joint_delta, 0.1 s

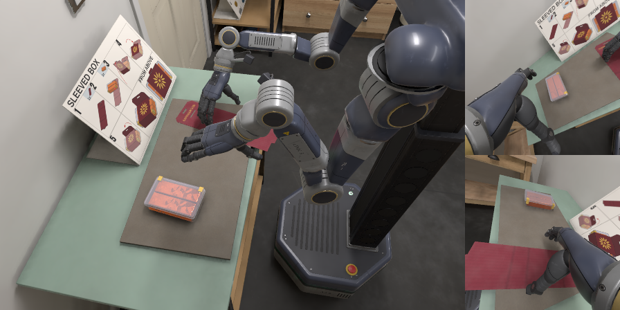R joints 13 22 -19 75 47 -83 -46, 471 -64 874, -24 19 -95, 55 83 3, 96, tips 15 -18 119, 21 114 118, 4 116 119, -13 118 115, -28 115 94. L joints 16 21 -4 132 9 -115 -5, 400 239 1076, 0 0 -100, -100 0 0, 96, tips 15 36 106, 21 -130 107, 4 -130 108, -13 -131 105, -30 -123 85. Torso joints 677. Base. Camera 263 684 1748, 14 -55 -82, -98 -18 -5

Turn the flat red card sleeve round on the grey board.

R494493500443511538448500t500495498i500503499m500501499r500500500l500499500 Lt500500500i500500500m500500500r500501500l499498498 B500500500
